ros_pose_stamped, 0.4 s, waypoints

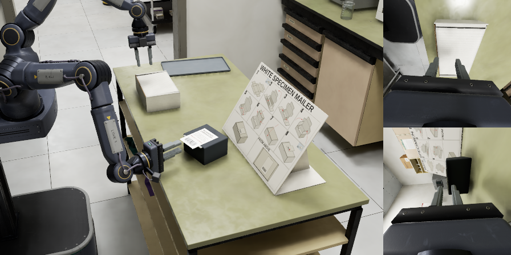R 569 -485 895, 93 37 0, 0 0 -100, 21. L 564 58 978, 3 -19 -98, 100 -4 4, 41. Base. Camera 286 -1670 1740, 23 81 -53, 96 -27 0
right_pose: {position: {x: 0.5688, y: -0.4846, z: 0.8954}, orientation: {x: -0.587, y: 0.395, z: -0.397, w: 0.585}}
right_gripper: {position: 0.0211}
left_pose: {position: {x: 0.5638, y: 0.0579, z: 0.9776}, orientation: {x: 0.718, y: 0.690, z: -0.056, w: 0.080}}
left_gripper: {position: 0.0408}
base: {forward: 0.0000, left: 0.0000, turn_left: 0.000}

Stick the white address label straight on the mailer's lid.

right_pose: {position: {x: 0.6035, y: -0.4707, z: 0.8970}, orientation: {x: -0.587, y: 0.395, z: -0.397, w: 0.585}}
left_pose: {position: {x: 0.5639, y: 0.0577, z: 0.9775}, orientation: {x: 0.718, y: 0.690, z: -0.056, w: 0.080}}
base: {forward: 0.0002, left: 0.0002, turn_left: 0.000}
